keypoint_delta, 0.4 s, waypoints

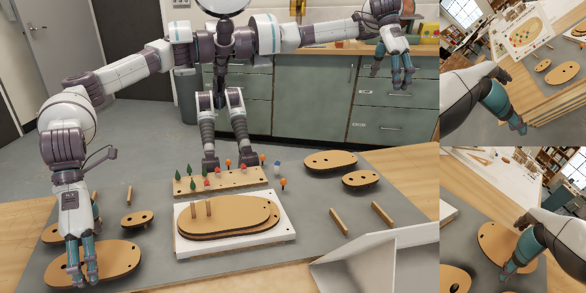R -323 545 471, 0 100 0, 22 0 -98, 119, tips 21 -16 151, 30 131 153, 6 132 154. L 543 352 989, 0 100 0, -15 0 99, 119, tips 21 14 152, 30 -130 154, 6 -130 154. Base. Camera 1393, -3 51 86, 100 6 0

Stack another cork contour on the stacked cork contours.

R497524500500502497500499497t500500500i500500500m500500500 L500500500 B500500500
